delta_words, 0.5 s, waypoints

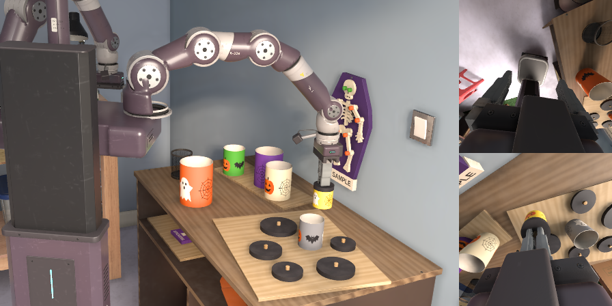R 304 660 1664, 2 100 1, 19 0 -98, 10. L -384 533 1932, 0 100 0, 100 0 -10, 94. Base. Camera 807, 1 33 94, 100 -3 0

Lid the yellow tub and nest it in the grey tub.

R left 49 up 43 near 140 cw 16 close 9 L near 1 B500500500
